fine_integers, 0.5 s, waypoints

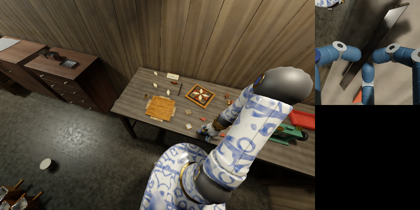R 366 -68 819, 1 0 -100, 100 -4 1, 15, tips 0 -18 133, 12 8 132, -12 8 132. Base. Camera 7 175 1583, 52 19 -83, 34 -94 0
36647,-6850,81865,22569,21741,39,1531,0,-1822,13257,1197,799,13173,-1199,790,13153,0,0,0

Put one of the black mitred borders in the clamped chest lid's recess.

37132,-5670,84207,22578,21743,27,1186,0,-1600,13144,1111,652,13072,-1097,677,13055,-9,5,0
